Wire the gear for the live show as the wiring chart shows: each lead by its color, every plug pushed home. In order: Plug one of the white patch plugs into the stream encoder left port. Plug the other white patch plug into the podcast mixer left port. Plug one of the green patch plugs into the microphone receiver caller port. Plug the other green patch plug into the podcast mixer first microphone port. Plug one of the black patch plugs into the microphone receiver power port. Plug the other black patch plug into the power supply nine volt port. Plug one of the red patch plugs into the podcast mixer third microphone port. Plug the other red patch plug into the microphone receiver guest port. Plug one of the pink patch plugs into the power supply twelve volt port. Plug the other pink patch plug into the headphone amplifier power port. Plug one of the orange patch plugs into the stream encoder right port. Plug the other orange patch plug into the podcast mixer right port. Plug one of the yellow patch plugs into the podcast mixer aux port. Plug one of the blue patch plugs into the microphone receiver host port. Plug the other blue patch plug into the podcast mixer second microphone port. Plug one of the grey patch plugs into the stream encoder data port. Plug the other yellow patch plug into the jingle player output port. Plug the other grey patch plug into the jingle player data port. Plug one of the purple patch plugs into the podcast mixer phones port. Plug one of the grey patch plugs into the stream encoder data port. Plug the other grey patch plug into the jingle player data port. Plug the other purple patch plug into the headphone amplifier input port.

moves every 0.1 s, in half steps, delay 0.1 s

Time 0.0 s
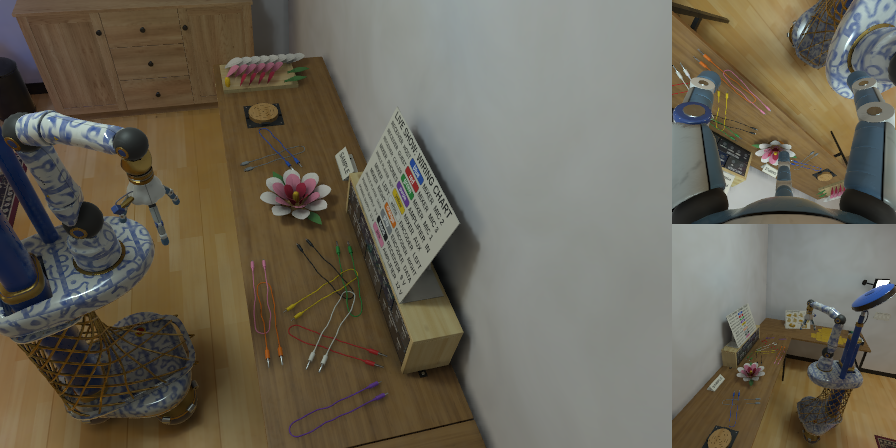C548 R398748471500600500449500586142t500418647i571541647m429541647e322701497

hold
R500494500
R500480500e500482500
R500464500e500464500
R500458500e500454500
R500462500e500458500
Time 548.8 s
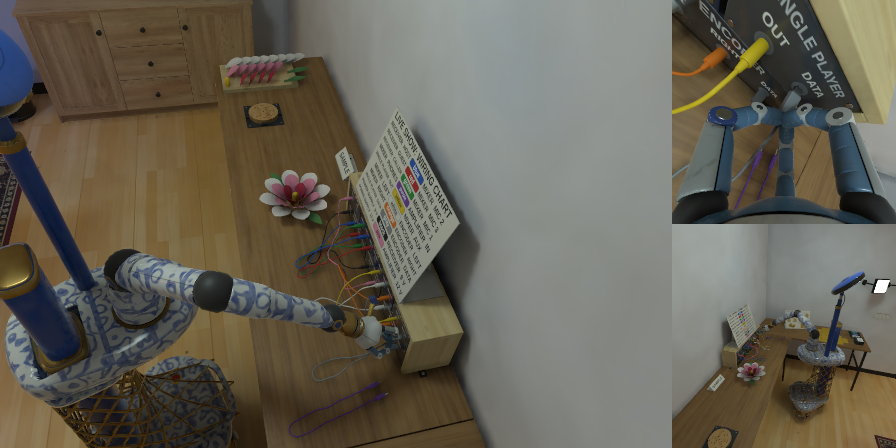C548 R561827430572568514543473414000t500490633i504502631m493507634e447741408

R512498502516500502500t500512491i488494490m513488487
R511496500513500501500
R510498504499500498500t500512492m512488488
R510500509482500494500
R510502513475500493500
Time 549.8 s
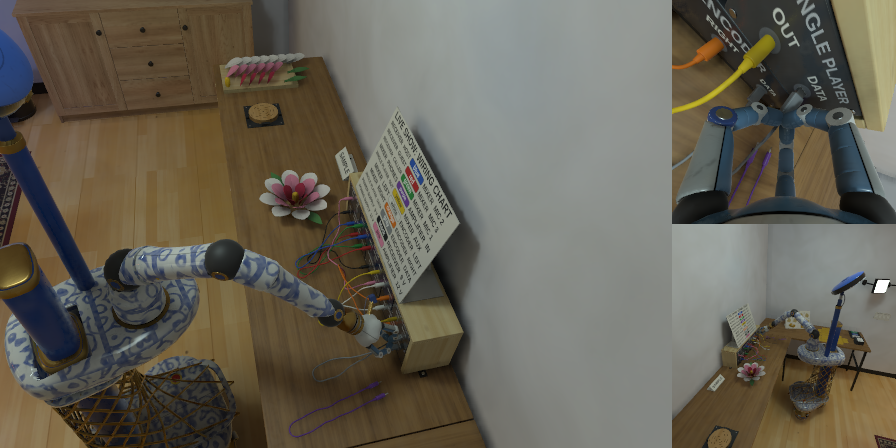C548 R561828431573568507543462418000t500490633i504502631m493508634e451734426

R517490499520500502500e477570367
R519486499525500503500e475580383
R518486501520500500500e487560432
R502508504493500499500e509478533
hold
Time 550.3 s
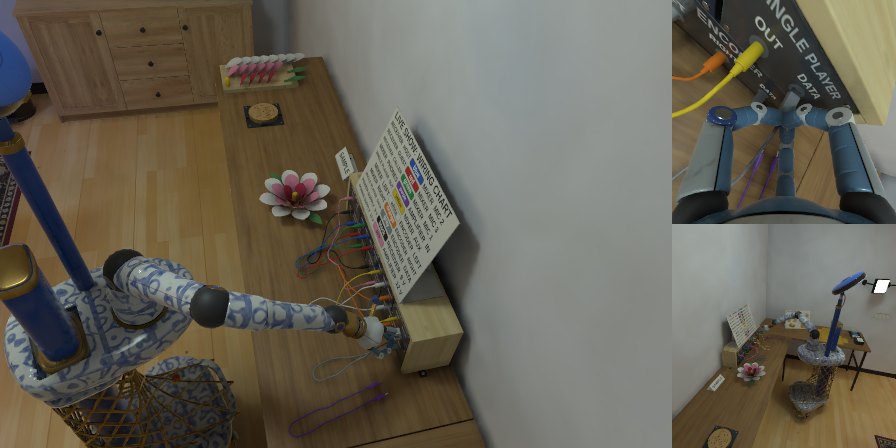C548 R561827430571569514543473414000t500491632i504502631m494508634e448743407

R500506506
R501500502500500500500
hold
R502502504
hold
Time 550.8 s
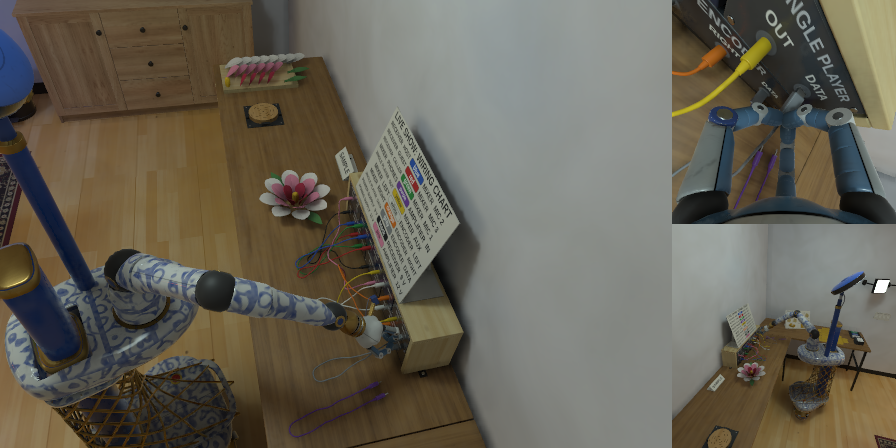C548 R561828430571569511543469415000t500491633i504503631m494509634e449741411

R497500503
R487496501502500499500
R478494500
R475492497502498499500i488493490
R480492498502498499500t500508495i490495492m509490491
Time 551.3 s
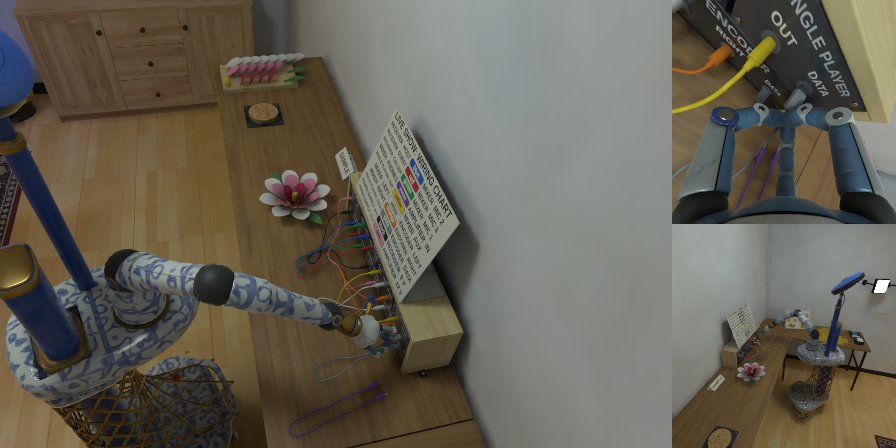C548 R558826430572568512543470415000t500493632i505502632m495507632e447736413

R490496496502500499500i489495492
Rt500509494i489494491m510490490
Ri488494490m511490489
Rt500510493i487493489m512490489
R500508504500500504500
